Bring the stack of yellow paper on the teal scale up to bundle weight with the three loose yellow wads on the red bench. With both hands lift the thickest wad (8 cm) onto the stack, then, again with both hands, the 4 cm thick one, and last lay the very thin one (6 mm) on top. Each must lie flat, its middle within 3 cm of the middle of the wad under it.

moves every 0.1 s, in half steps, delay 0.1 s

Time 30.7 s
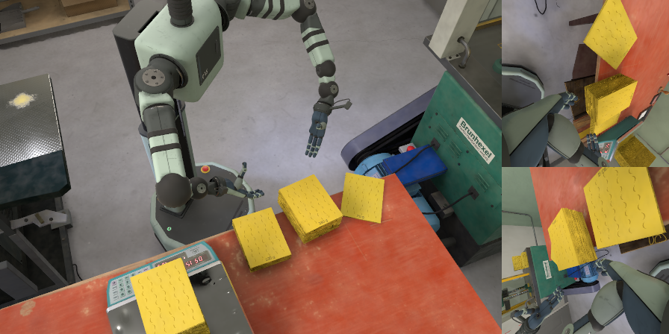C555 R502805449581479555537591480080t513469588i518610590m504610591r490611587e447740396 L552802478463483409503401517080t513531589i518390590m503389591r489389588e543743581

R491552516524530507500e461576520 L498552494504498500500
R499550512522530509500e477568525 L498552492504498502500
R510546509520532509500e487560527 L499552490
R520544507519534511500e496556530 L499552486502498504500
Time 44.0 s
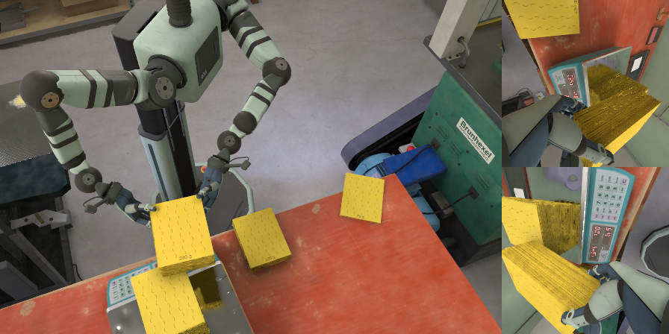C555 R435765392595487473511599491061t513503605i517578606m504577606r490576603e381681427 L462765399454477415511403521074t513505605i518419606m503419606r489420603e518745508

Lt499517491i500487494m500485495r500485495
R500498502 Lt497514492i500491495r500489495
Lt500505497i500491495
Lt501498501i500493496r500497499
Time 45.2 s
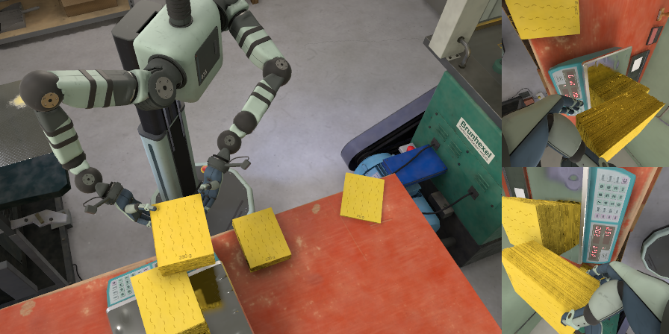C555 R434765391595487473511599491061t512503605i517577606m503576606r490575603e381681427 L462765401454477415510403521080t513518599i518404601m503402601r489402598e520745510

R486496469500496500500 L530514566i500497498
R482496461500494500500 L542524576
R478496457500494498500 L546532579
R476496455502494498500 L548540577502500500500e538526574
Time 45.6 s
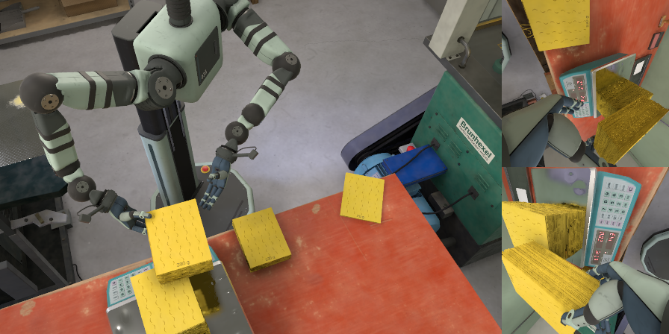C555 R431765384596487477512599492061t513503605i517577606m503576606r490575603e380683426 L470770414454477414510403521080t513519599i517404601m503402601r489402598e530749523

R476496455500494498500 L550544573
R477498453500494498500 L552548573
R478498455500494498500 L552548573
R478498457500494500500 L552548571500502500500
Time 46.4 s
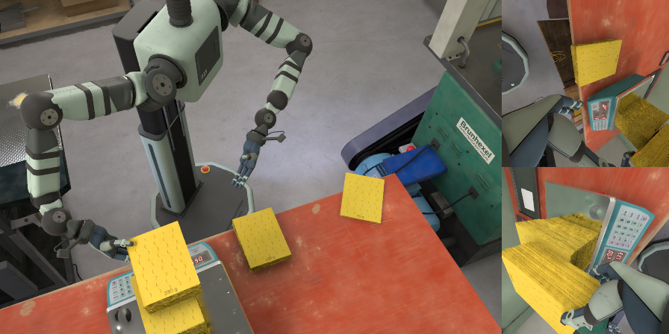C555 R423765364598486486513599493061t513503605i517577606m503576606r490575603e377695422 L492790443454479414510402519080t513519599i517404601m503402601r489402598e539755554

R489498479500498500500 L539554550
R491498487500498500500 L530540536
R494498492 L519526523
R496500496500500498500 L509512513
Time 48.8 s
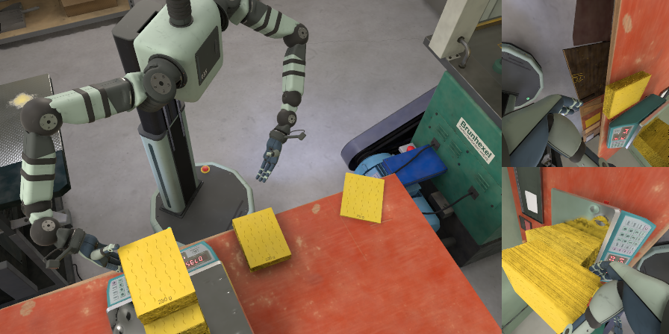C555 R420762360598486488513599494080t511479598i518600597m503601599r489601596e375697423 L510815462453480414509402517080t513519599i517404601m503402601r489402598e538759568

R470494538 L511516517
R474490543500504500500 L507512512
R492482546502510500500
R512474545502514498500e515446521
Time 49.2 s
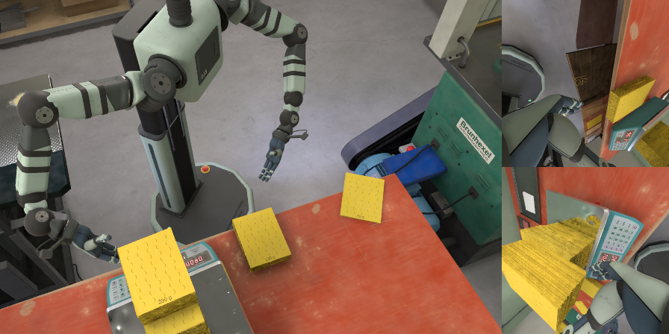C555 R414761368598486485513599494080t513479597i518600598m503601599r489601596e374692428 L512818465453480414509402517080t513519599i517404601m503402601r489402598e537760569

R530468542502518498500 L500500502
R542466536504522498500
R547466527504522498500e535438512
R547468517502518498500e542448500
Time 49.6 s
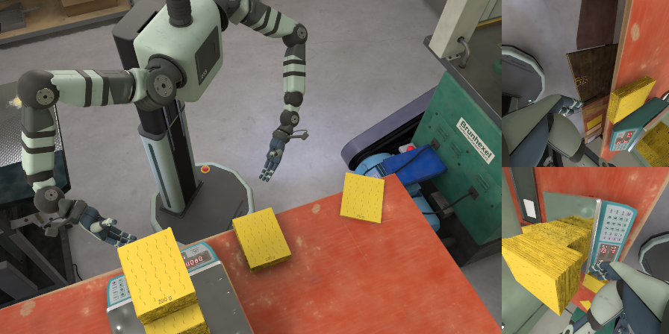C555 R421755375595486471513599495080t513478597i518600598m503601599r489601596e380679432 L513819465453480414509402517080t513519599i517404601m503402601r489402598e537760569

R536476508502514500500e536464494
R522486505502508500500e526478493
R510492505500504500500e514490495
hold
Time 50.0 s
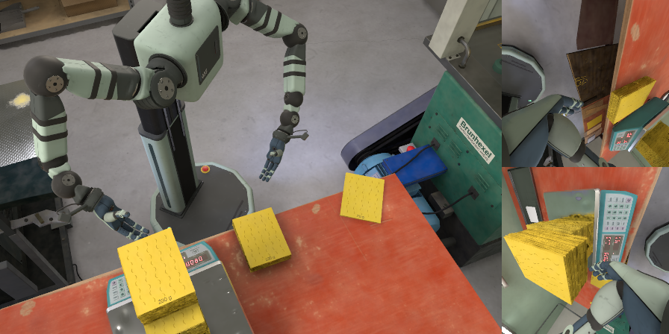C555 R428751376592487463512599495080t513478597i518600598m503601599r489601596e386673430 L513819465453480414509402517080t513519599i517404601m503402601r489402598e537760569

hold
hold
hold
hold
R502498500 L500498502
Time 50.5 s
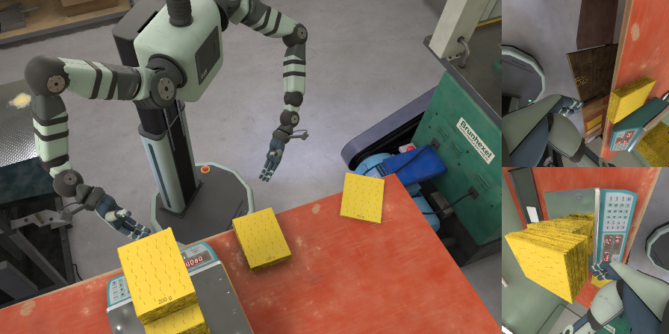C555 R428751376592487463512599495080t513478597i518600598m503601599r489601596e386673430 L513819465453480414509402517080t513519599i517404601m503402601r489402598e537760569

R504498494e511502487
R507498488e515502479
R511498483e515504477
R513496477e511506481
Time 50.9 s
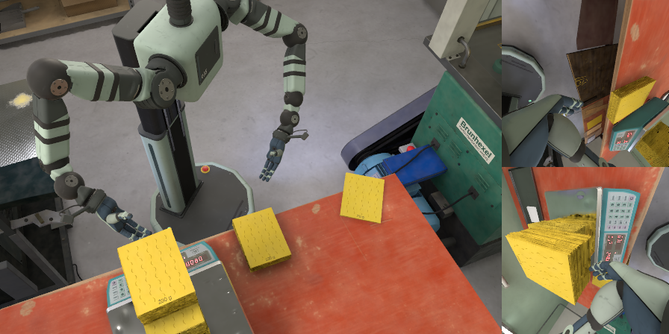C555 R429751373592487463512599495080t513478597i518600598m503601599r489601596e388673427 L513818465453480414509402517080t513519599i517404601m503402601r489402598e537760569

R513498475
R513498473
R514498471
R511498473
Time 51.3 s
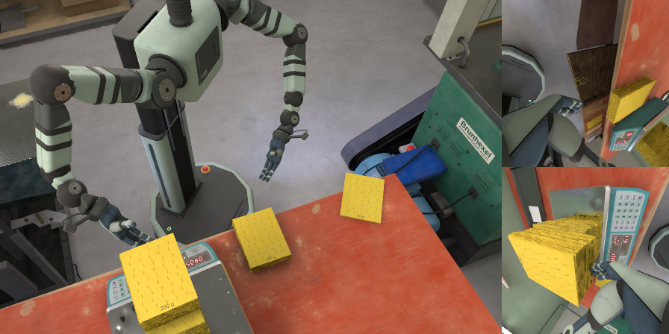C555 R433751367592487463512599495080t513478597i517600598m503601599r489601596e389675424 L513818465453480414509402517080t513519599i517403601m503402601r489402598e537760569

R509498476
R507498482
R507498490
R502498496
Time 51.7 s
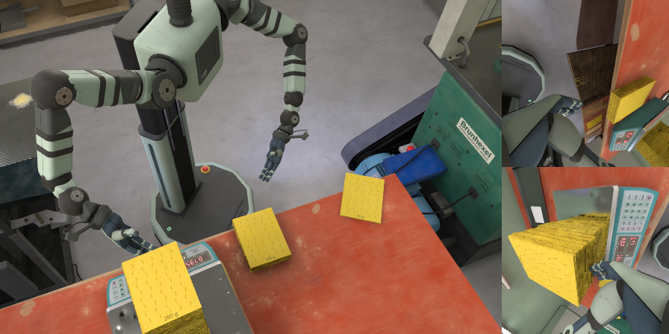C555 R434751363592487463512599495080t513478597i517600598m503601599r489601596e390676423 L513818465453480414509402517080t513519599i517403601m503402601r489402598e537760569

Li500498498
Li500498498
Ri501500501
hold
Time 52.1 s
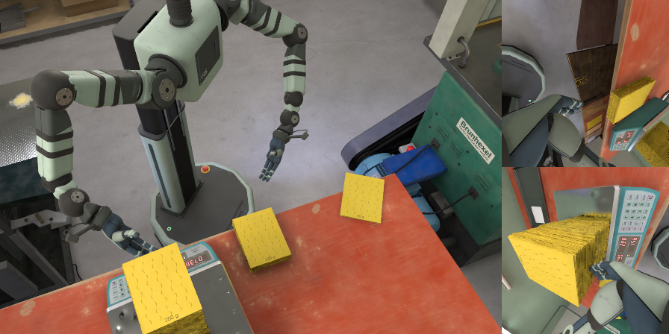C555 R435751362592487462512599495080t513478597i517600598m503601599r489601596e390676422 L513818465453480414509402517080t513519599i517404601m503402601r489402598e537760569

Re479506515
R498500504i501499500e456514532
R498498504500500498500e446520541
R498498504e448524541
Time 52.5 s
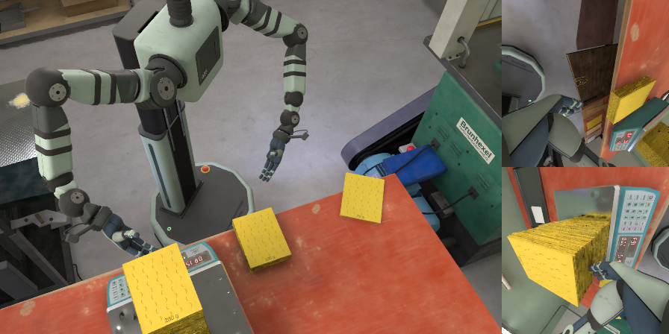C555 R435751362592486463513599495080t513478597i518599598m503601599r489601596e382678428 L513818465453480414509402517080t513519599i517404601m503402601r489402598e537760569

Re452528539
Re454534538
R500500502e456538536
R498500504i499501499e458542534
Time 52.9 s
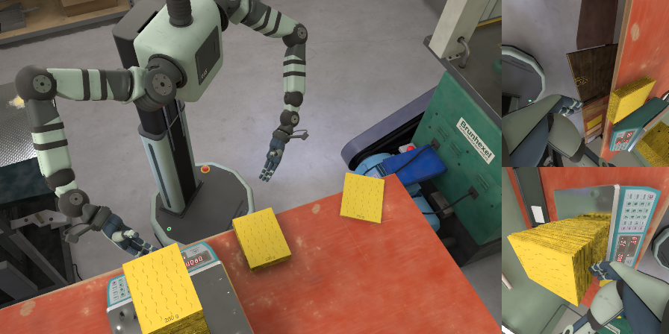C555 R435751362592486463513599495080t513478597i518599598m503601599r489601596e373685436 L513818465453480414509402517080t513519599i517404601m503402601r489402598e537760569

R498500504e460546532
R498500504500502500500e464550530
Re469554526
Re473558523
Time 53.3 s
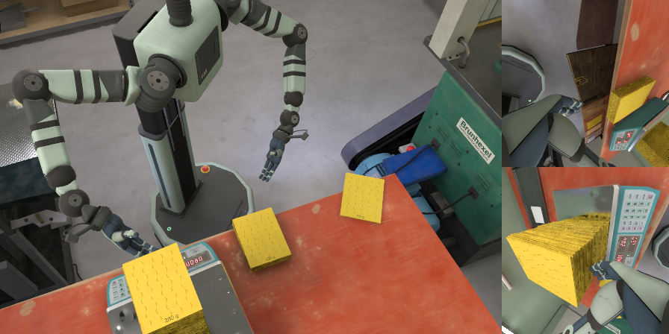C555 R434751362592486462513599494080t513478597i517600597m503601599r489601596e365696442 L512818465453480414509402517080t513519599i517404601m503402601r489402598e537760569

R500500502e475562519
Re479564515
Re483564513
R498500504502500500500e485566511
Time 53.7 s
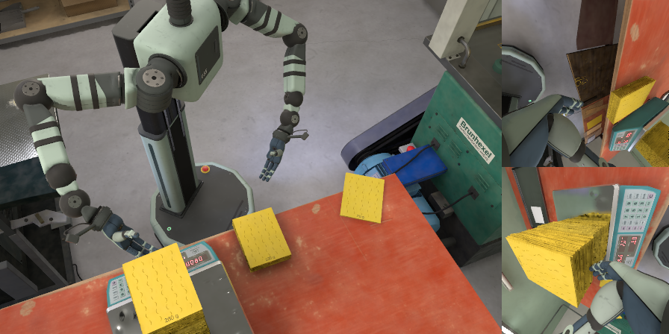C555 R435751362592486462513599494080t513478597i517600597m503601599r489601596e360709446 L513818465453480414509402517080t513519599i517404601m503402601r489402598e537760569

Re490570507
Re496570502
R502500506500498500500e502580498
R503502514500496500500e508590496
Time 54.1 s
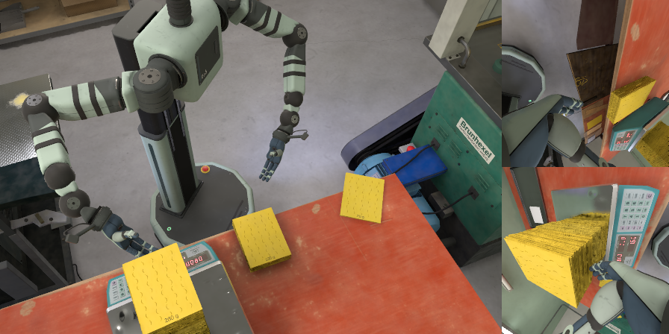C555 R434750363592486462513599495080t513478597i517600597m503601599r489601596e359724447 L513818465453480414509402517080t513519599i517404601m503402601r489402598e537760569

R508506528502492502500e518606493
R514508543504486504500e527600487
R527508554506482508500e525570483
R541508554509482517500e513518477
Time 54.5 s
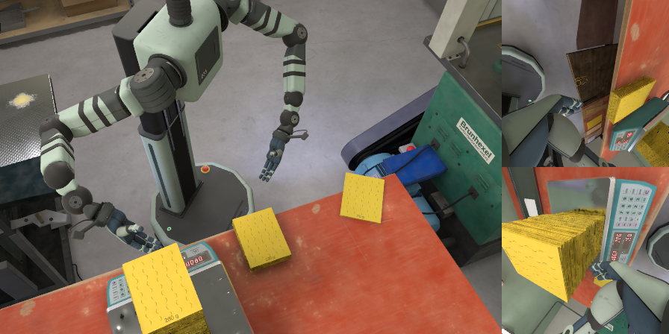C555 R437752370595489470511599497080t513478597i517600597m503601599r489601596e364743445 L513818465453480414509402517080t513519599i517403601m503402601r489402598e537760569

R557508551511484525500e504478464
R572512544512486531500e505450446
R584516535512488535500e514434427
R591524527512490537500e533430404
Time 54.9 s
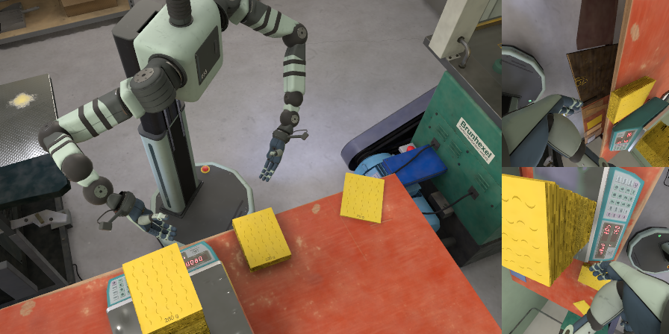C555 R452756379597511479490599506080t513478597i517600597m503601599r489601596e365735435 L513818465453480414509402517080t513519599i517403601m503402601r489402598e537760569

R595532517510494537500e554434391 Li501498498
R598538507506496534500e576444386
R598544499504498534500e596450389
R597548491502502530500e610460398
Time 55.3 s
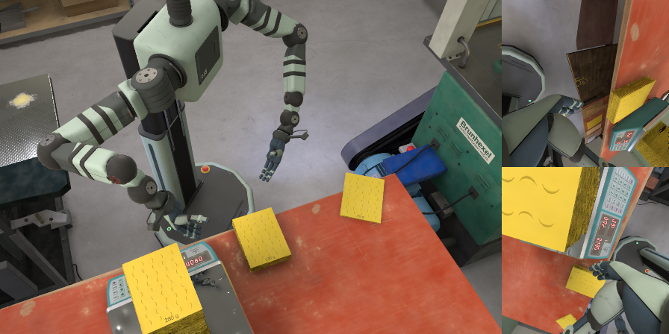C555 R472765381592537484465593510080t513478597i517600597m503601599r489601596e380723412 L513818465453480414509402517080t513519599i518404601m503402601r489402598e537760569

R597552487503506526500 Li500497498
R595556485503510520500
R591560483503512518500
R587564483503514518500
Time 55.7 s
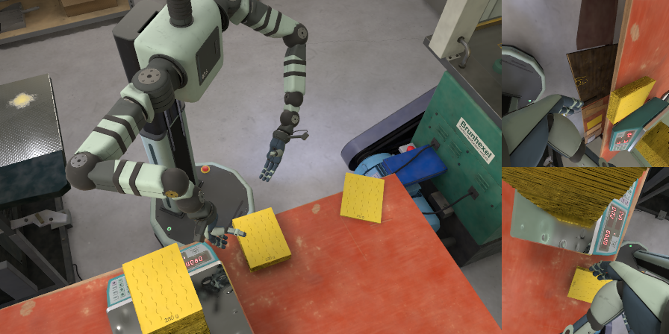C555 R492777377584551480451586515080t513478597i517600597m503601599r489601596e405720396 L513818465453480414509402517080t513519599i518404601m503402601r489402598e537760569

R585568483505514518500
R583572484505512518500
R579574486505510518500
R577578486505508520500
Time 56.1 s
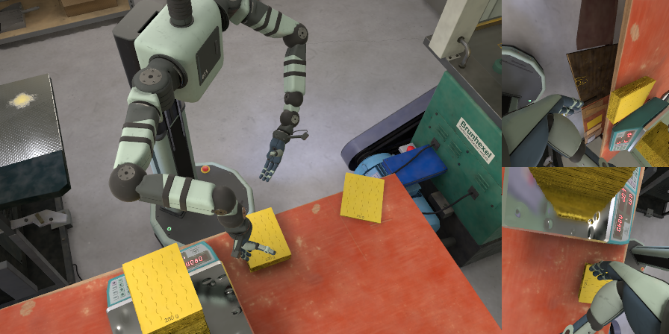C555 R510793373574563476441578524080t513478597i517600597m503601599r489601596e432722391 L513818465453480414509402517080t513519599i518404601m503402601r489402598e537760569

R569578486503504522500
R561574487503502522500
R551562491503500518500
R534542492501500512500e598516543
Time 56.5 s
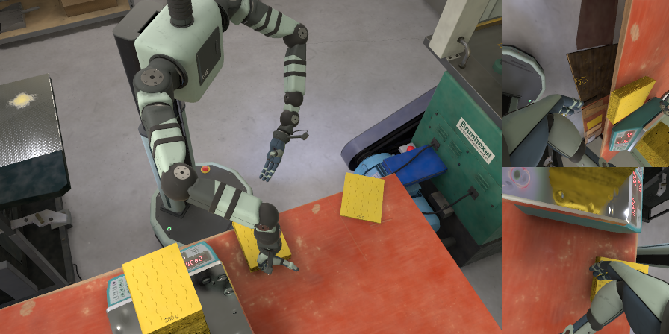C555 R523810370563574478431567527080t513478597i517600597m503601599r489601596e460728397 L513818465453480414509402517080t513519599i518404601m503402601r489402598e537760569

R518522495500500508500
R506504498 Li500497498
R498500502 Li500497498
Li500497498
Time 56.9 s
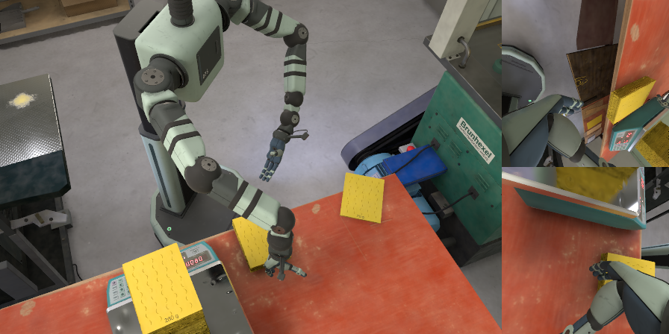C555 R526813369560577478428564527080t513478597i517600597m503601599r489601596e468728401 L513818465453480414509402517080t513519599i518404601m503402601r489402598e537760569

hold
R498502504
R500510504
R500520506498498500500
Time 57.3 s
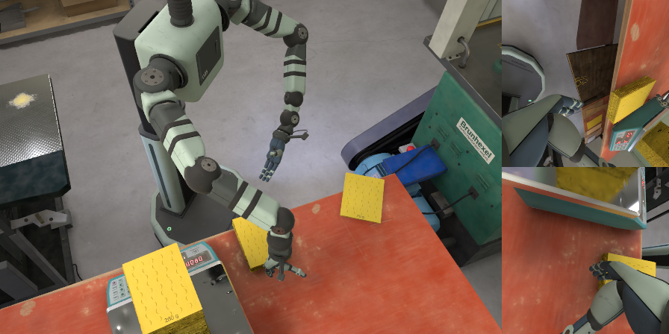C555 R526814369560577478428564527080t513478597i517600597m503601599r489601596e468729402 L513818465453480414509402517080t513519599i518404601m503402601r489402598e537760569

R499534510
R497538516
R495534526
R490524534
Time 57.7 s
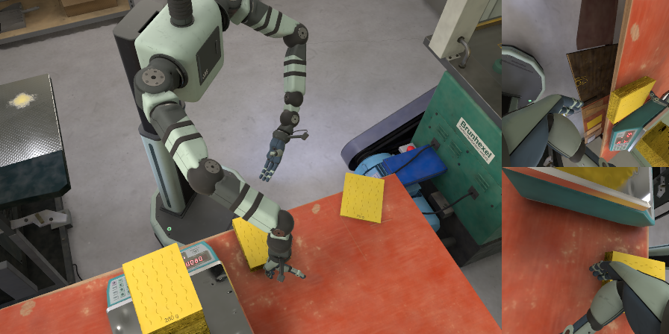C555 R526822372560577478428564526080t513478597i517600597m503601599r489601596e468733403 L513818465453480414509402517080t513519599i518404601m503402601r489402598e537760569

R486512537
R484504539
R484500539
R486498533
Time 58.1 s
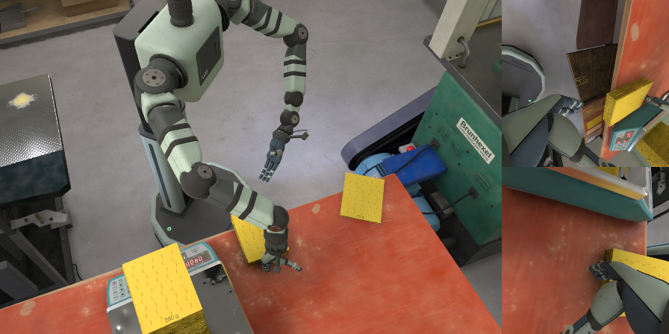C555 R523824379560576478428564526080t513478597i517600597m503601599r490600596e463733400 L513818465453480414509402517080t513519599i518404601m503402601r489402598e537760569

R491498524 Li500497498
R495498516 Li500497498
R498498508 Li500497498
hold
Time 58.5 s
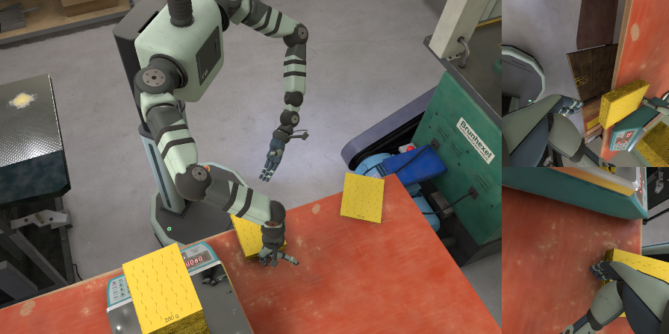C555 R522824383560577478428564526080t513478597i517600597m503601599r489601596e461733399 L513818465453480414509402517080t513519599i517404601m503402601r489402598e537760569

Rr499501499
hold
hold
hold
R498496504
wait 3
R500490498t500503502i500498502m500497502r500498502 Lt500498501i500509504m500504502r500504502
R502480494t500507504i500495504m500494504r500494504 Lt500494504i500511504m500508504r500507504
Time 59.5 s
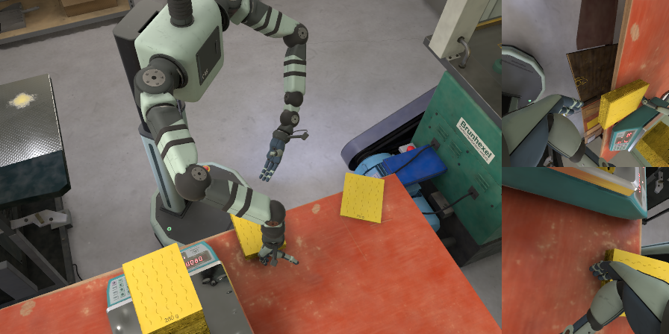C555 R522823383560576478428564526080t512479598i517600598m503600599r489601596e461733399 L513818465453480414509402517080t513518599i517406602m503403602r489402598e537760569

R503462490t500510506i500491506m500491506r501491506 Lt500491505m500510504r500510504
R498448492502500498500t500510505i500489506m500489505r500489505 Lt500490505m500505502
R486438503504498492500t500507503m500489503r500489503 Lt500494502m500505500
R469436514505496484500t500506502i500493503m500495501r500495501 L498500502t500496501m500504500r500504500
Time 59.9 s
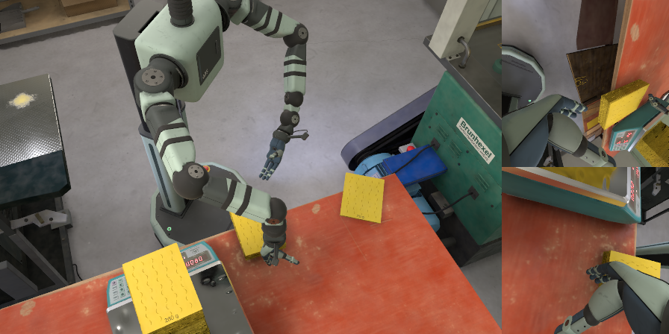C555 R522814381562575479429566527080t512489603i517589604m503588605r489589602e457728396 L513818465453480414509402517080t513508604i517419607m503412605r489412602e537760569

R451440525507496476500i500495501m500497500r500496500 L496504498t500498501
R440448535510496468500t500508502i500496501m500497500 L496510496
R432456542510498464500t500502500i501500500m500499500 L496516492
R432464544510498462500i500501500 L496520492
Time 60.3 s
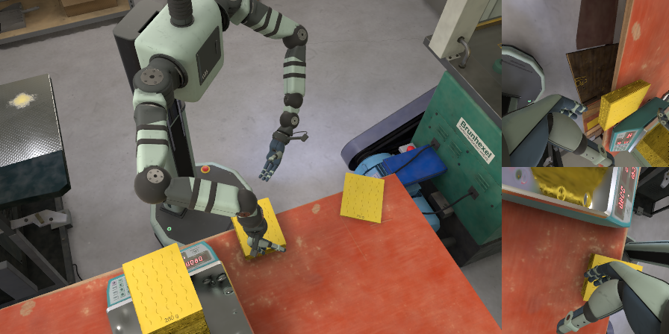C555 R511802387577562484444577529075t512496605i517584606m503584605r489585602e431724391 L512821464453480414509402517077t513507604i517419607m504415605r489415602e536761567

R431472548510498460500 L497522490498500502500
R431480552508500460500i500499500 L499524490
R427490556506502462500t500499500 L499524490498500500500
R423500558504502462500 L497522490498500500500
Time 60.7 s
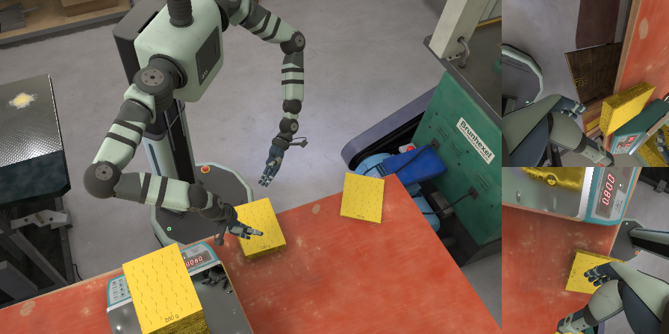C555 R497797397591540487467588534078t512494604i518584606m503585605r489585602e403722397 L512825461453479414510402518077t513506605i517419607m504415605r489415602e534764563

R417514562500502464500 L497522490498500502500
R417524562498502466500e432478540 L497522490498500502500
R417536560494502472500e463484524 L499520486
R419546556489502477500e492500504 L501518484498500500500
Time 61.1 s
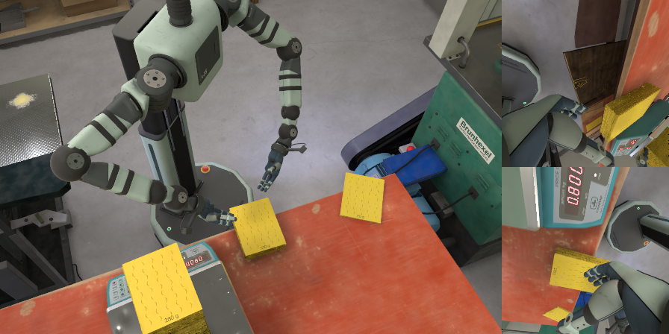C555 R479802410597517485489594533078t512494604i518584605m503585605r489585602e388718405 L511830458453477414511403520077t513506605i517419607m504415605r489415602e531768559

R429552550485500481500e523520483 L501512482e491506485
R435554545483500487500e558542463 L499508482498500502500e487512477
R446554539480498491500 L501506482498500502500e487510477
R458554534478498491500e627600455 L501506482e487508475
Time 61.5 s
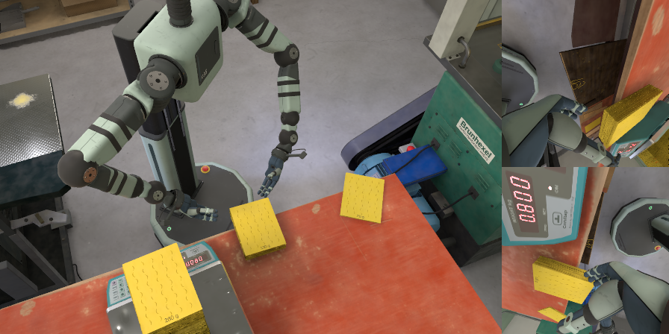C555 R466813419599506484498597523078t512494604i518584605m503585605r489585602e398726399 L511832454453476415512403521077t513506605i517419607m504415605r489415602e529770554

R470556534478498491500e617624480 L503506484498500500500
R488560541477498487500e581640516 L501504484
R509562547475498481500e540638546 L501504484
R531560548477500477500e509618559 L499502486498500500500
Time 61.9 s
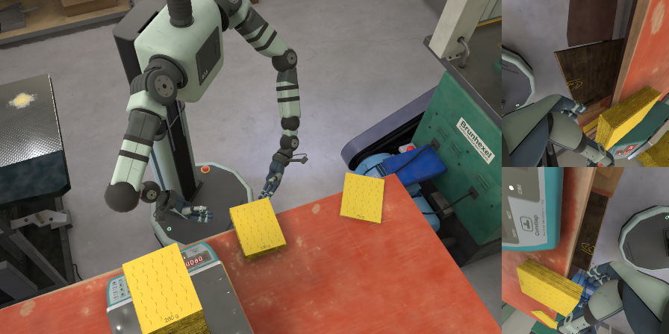C555 R464826427599494487507599507078t512494604i518584605m503585605r489585602e416753401 L512834450453475415512403522077t513506605i517419607m504415605r489415602e527771550

R552552543481500475500e501596560 L499502490
R556536531487500479500e503566548 L500502496
R547520521493500486500e502540532
R531510512496500492500e499520518
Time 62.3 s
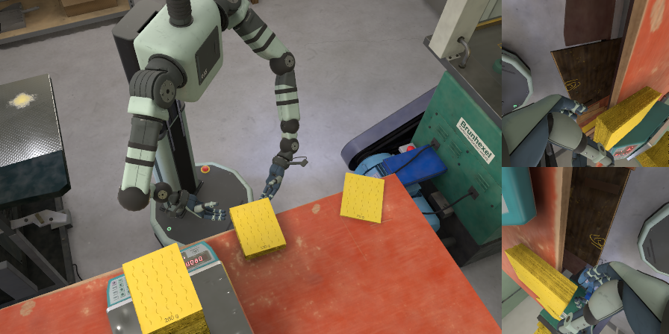C555 R474833434597478488522597497078t512494604i518584605m503585605r489585602e416768411 L512834449453474415512403523077t513506605i517419607m504415605r489415602e526772548

R512502505500500496500
hold
L498498502
hold
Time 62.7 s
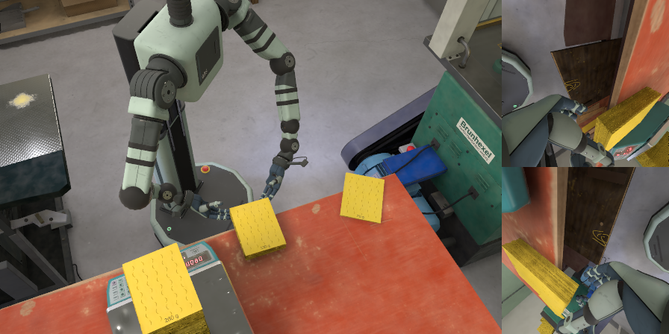C555 R475834434596476488524597497078t512494604i518584605m503585605r489585602e416769412 L512834449453474415512403523077t513506605i517419607m504415605r489415602e526772548

R502498500 L498498500
R506498498 L498496494
R510498495e494494496 L499494488
R515496491e492490494 L497494480500502500500
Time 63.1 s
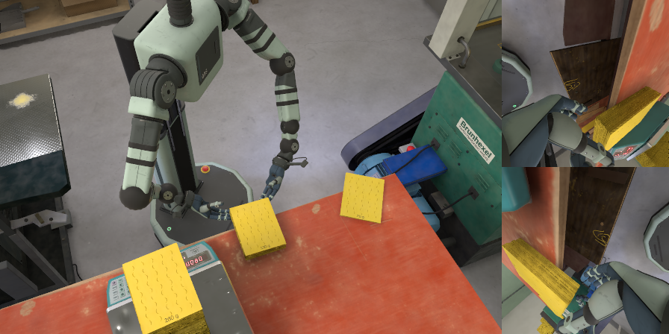C555 R477834434596476488524597497078t512494604i518584605m503585605r489585602e416769412 L512834447453474415512403523077t513506605i517419607m504415605r489415602e525772546

R519494487e494488492 L495494474
R525492485e497488490 L494492470
R525494485e497488490 L496490470
R523494487 L498490470
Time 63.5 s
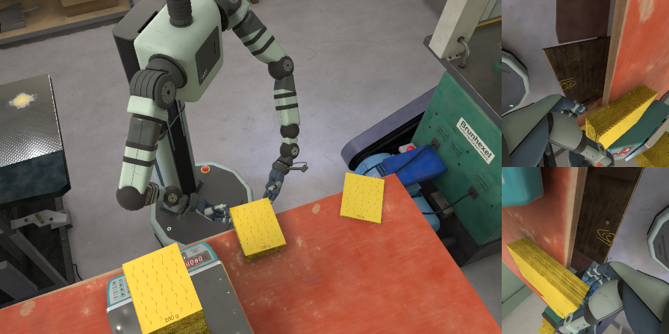C555 R482833430596476488524597497078t512494604i518584605m503585605r489585602e415766410 L511833441453474416513403522077t513506605i517419607m504415605r489415602e524771540

R519494491 L497492476
R512494493 L497494484
R506496496 L498496492
hold
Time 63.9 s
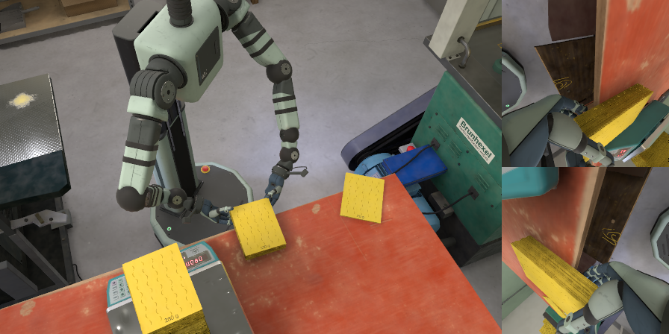C555 R485832428596476488524597497078t512494604i518584605m503585605r489585602e416765409 L511832436453474416513403522077t513506605i517419607m504415605r489415602e522771537

R500500502
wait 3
Rt500502500i500498500m500498500r500497500 Li500495499m500502500r500503500
Rt500506500i500495500m500495500r500494500 Lt500497500i500499499m500505500r500506500
Rr500494500 Lt500496500i500499499m500505500r500506500
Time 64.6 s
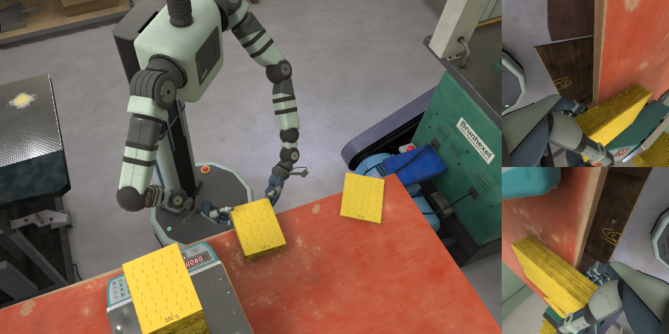C555 R485832428596476488524597497076t512495604i518583606m503584605r489583602e416765409 L511832436453474416512403522076t513506605i517417606m504416605r489417602e522771536

Rt500505500i500496500m500495500r500494500 Lt500496500i500500499m500505500r500506500
Rt500505500i500496500m500495500r500494500 Lt500496500i500498499m500505500r500506500
Rt500505500i500496500m500495500r500494500 Lt500496500i501497498m500505500r500506500
Rt500505500i500496500m500495500r500494500 Li501492498m500505500r500506500
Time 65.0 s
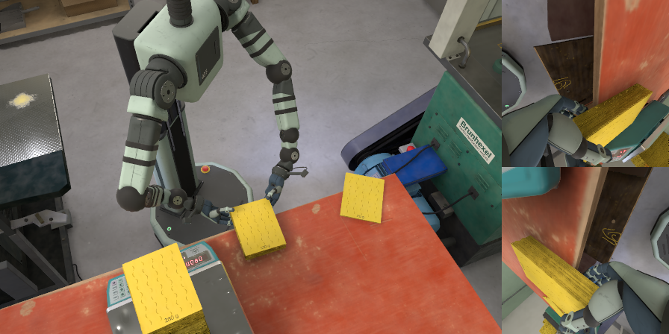C555 R485832428596476488524597497062t513502604i518577605m503577605r489575602e416765409 L511832436453474416512403522066t513500605i517421607m504423605r489425602e522771536

Rt500505500i500496500m500495500r500495500 Lt500497500m500505500r500505500
Rt500505500i500496500m500495500r500495500 Lt500497500i500493498m500505500r500505500
Rt500505500i500496500m500495500r500495500 Lt500497500m500505500r500505500
Rt500504500i500495500m500495500r500495500 Lt500497500m500505500r500505500
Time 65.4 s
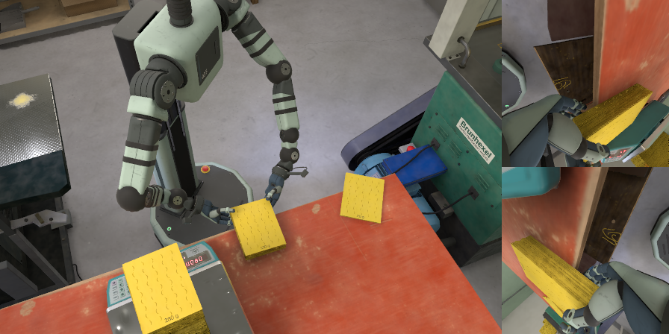C555 R485832428596476488524597497051t513508604i518572605m503571605r489569602e416765409 L511832436453474416513403522063t513497605i518413605m504429605r489431602e522771536

Rt500504500i500495500m500495500r500495500 Lt500497500m500505500r500505500
Rt500504500i500495500m500495500r500495500 Lt500497500m500505500r500505500
Rt500504500i500495500m500495500r500495500 Lt500497500m500505500r500505500
Rt500504500i500495500m500495500r500495500 Lt500497500m500505500r500505500
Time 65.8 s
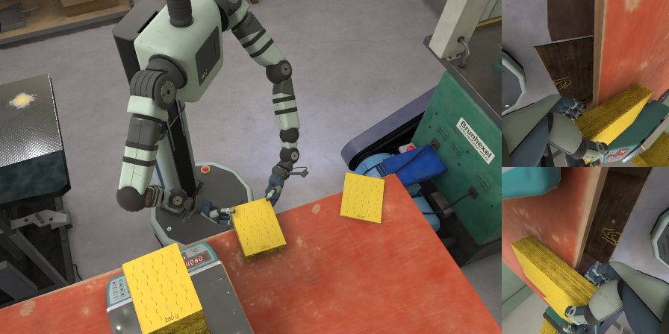C555 R485832428596476488524597497041t513512604i517566605m503565605r489564602e416765409 L511832436453474416512403522057t513493605i518413605m504435605r489437602e522771536

Rt500504500i500495500m500495500r500495500 Lt500497500m500505500r500505500
Rt500499500i500494500m500497500r500501500 Lt500497500m500505500r500505500
Rt500505499i500498499m500499499r500499500 Lt500496500m500505500r500505500
Rt501514498i500495499m500498499r500498500 Lm499500500r500499500
